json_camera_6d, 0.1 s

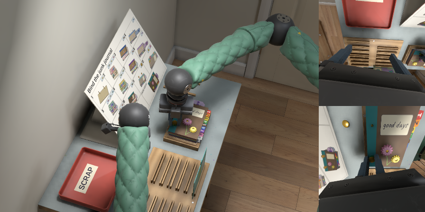R 53 55 1841, -3 63 78, 100 9 -3, 17. L -75 166 1615, -3 63 78, 48 -67 56, 110. Base. Camera 1524, 3 -63 -78
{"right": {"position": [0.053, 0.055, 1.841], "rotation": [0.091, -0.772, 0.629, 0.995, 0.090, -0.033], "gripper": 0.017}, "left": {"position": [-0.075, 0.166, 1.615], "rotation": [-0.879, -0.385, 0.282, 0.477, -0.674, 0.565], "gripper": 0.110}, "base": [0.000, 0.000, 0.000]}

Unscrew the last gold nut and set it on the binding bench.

{"right": {"position": [0.053, 0.055, 1.841], "rotation": [-0.368, -0.729, 0.577, 0.929, -0.268, 0.254], "gripper": 0.000}, "left": {"position": [-0.075, 0.166, 1.615], "rotation": [-0.879, -0.385, 0.282, 0.477, -0.674, 0.564], "gripper": 0.110}, "base": [0.000, 0.000, 0.000]}
